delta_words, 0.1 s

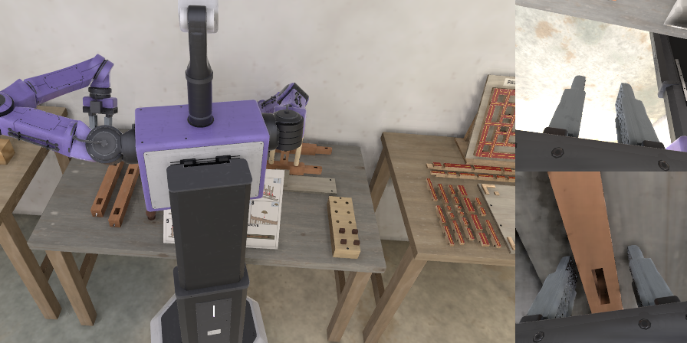R 106 1257 1469, 0 100 0, -4 0 -100, 55. L -448 892 1057, -2 88 -48, 100 0 -4, 34. Base. Camera 1276, 5 69 72, 100 -7 0

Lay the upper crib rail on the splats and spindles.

R right 0 close 37 L right 0 B500500500
